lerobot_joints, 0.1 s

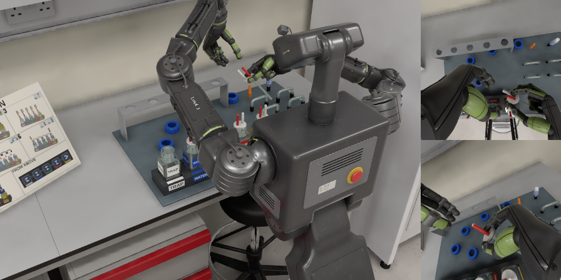R joints 63 52 -46 128 55 -75 116, 488 -113 248, 24 78 -58, 88 -43 -21, 25, tips 14 24 124, 24 58 125, 6 71 125, -10 42 56, -22 42 51. L joints 108 3 -77 55 96 -101 85, 519 -58 316, -42 -40 -81, -77 -32 56, 50, tips 15 -14 124, 24 -79 125, 6 -79 125, -10 -41 66, -22 -39 60. Torso joints 461. Base. Camera -669 663 1038, 70 -38 -60, -49 -87 -2
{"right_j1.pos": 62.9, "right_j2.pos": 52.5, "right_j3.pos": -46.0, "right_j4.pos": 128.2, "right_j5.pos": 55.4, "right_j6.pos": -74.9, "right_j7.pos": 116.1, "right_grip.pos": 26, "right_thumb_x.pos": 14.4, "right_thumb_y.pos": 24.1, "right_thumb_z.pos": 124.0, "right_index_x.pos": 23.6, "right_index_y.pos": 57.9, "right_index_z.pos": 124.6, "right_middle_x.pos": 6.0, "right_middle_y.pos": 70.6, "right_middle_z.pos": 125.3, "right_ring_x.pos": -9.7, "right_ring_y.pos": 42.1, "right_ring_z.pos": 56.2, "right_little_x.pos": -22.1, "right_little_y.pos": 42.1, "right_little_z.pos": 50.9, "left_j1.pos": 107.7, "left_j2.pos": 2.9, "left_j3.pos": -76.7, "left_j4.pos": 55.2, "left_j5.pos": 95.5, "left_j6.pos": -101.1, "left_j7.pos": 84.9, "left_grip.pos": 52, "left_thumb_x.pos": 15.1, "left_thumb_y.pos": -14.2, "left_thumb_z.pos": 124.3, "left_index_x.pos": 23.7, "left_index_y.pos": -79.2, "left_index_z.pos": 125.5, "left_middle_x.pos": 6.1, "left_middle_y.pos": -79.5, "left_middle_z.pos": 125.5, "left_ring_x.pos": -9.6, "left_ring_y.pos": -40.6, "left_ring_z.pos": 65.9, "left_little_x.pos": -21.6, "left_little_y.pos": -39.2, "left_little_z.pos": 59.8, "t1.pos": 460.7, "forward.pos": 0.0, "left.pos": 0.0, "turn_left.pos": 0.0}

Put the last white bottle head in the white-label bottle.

{"right_j1.pos": 63.0, "right_j2.pos": 52.3, "right_j3.pos": -45.9, "right_j4.pos": 128.2, "right_j5.pos": 55.8, "right_j6.pos": -75.4, "right_j7.pos": 117.0, "right_grip.pos": 11, "right_thumb_x.pos": 14.3, "right_thumb_y.pos": 32.1, "right_thumb_z.pos": 122.2, "right_index_x.pos": 22.9, "right_index_y.pos": 55.7, "right_index_z.pos": 124.1, "right_middle_x.pos": 6.0, "right_middle_y.pos": 65.1, "right_middle_z.pos": 123.5, "right_ring_x.pos": -9.8, "right_ring_y.pos": 42.3, "right_ring_z.pos": 56.1, "right_little_x.pos": -21.8, "right_little_y.pos": 42.1, "right_little_z.pos": 50.8, "left_j1.pos": 107.4, "left_j2.pos": -1.9, "left_j3.pos": -77.8, "left_j4.pos": 49.0, "left_j5.pos": 95.9, "left_j6.pos": -101.1, "left_j7.pos": 86.6, "left_grip.pos": 52, "left_thumb_x.pos": 15.2, "left_thumb_y.pos": -14.1, "left_thumb_z.pos": 124.3, "left_index_x.pos": 23.6, "left_index_y.pos": -79.3, "left_index_z.pos": 125.5, "left_middle_x.pos": 6.1, "left_middle_y.pos": -79.5, "left_middle_z.pos": 125.4, "left_ring_x.pos": -9.6, "left_ring_y.pos": -40.6, "left_ring_z.pos": 66.1, "left_little_x.pos": -21.4, "left_little_y.pos": -39.2, "left_little_z.pos": 59.8, "t1.pos": 460.7, "forward.pos": 0.0, "left.pos": 0.0, "turn_left.pos": 0.0}
